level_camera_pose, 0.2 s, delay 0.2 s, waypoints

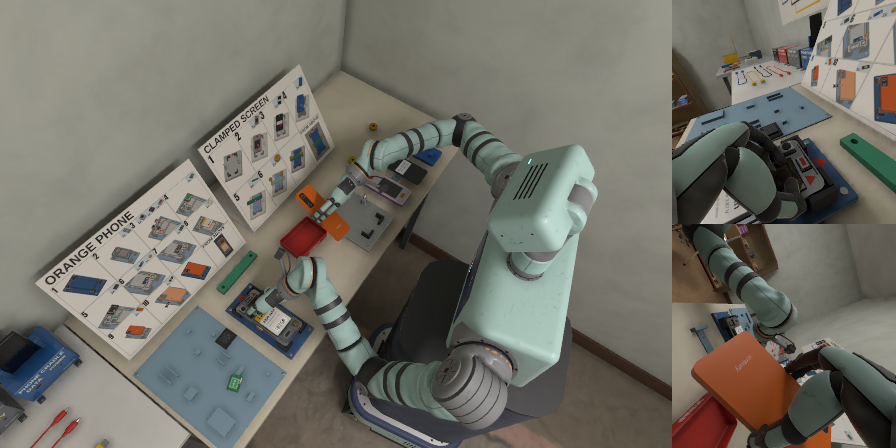R 35 958 620, -52 84 -13, -45 -41 -79, 69, tips 13 -1 104, 17 80 105, 4 81 105. L -139 1079 412, -44 85 30, 56 0 83, 10, tips 14 -23 91, 14 -55 92, 5 -37 63. Base. Camera 1105, 6 85 52, 100 -7 0
R509740405448584487455459421069t500500500i500500500m500500500 L465770353456585530556500583010t500500500i500500500m500500500 B500500500

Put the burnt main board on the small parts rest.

R509740405449585487454460421054t502521500i500483501m499493500 L465769353456585530556500583000t500497497i501504498m500500497 B500499500
